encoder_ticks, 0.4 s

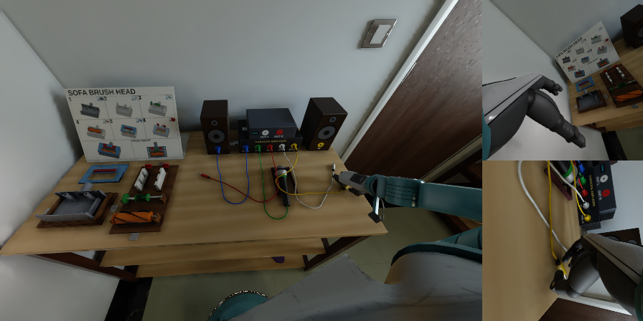R joints 100 113 -133 120 5 -27 40, 323 -544 5, 12 -46 -88, 97 25 0, 12, tips 18 28 106, 17 66 108, 6 43 74. L joints 101 73 -38 114 88 -110 36, 418 379 418, 0 0 -100, -100 0 0, 96, tips 15 12 123, 21 -106 124, 4 -106 125. Torso joints 257. Base. Head -23 47. Camera 162 -31 531, 63 -27 -73, -39 -92 0
3187,3332,537,3417,2103,1741,2505,12,18,28,106,17,66,108,6,43,74,3197,2878,1613,3340,3044,802,2452,96,15,12,123,21,-106,124,4,-106,125,257,0,0,2048,1784,2583

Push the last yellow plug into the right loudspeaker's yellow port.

3199,3328,520,3411,2091,1743,2515,5,18,33,106,18,61,108,6,43,74,3197,2879,1613,3340,3044,802,2452,96,15,12,123,21,-106,124,4,-106,125,257,0,0,2048,1786,2583
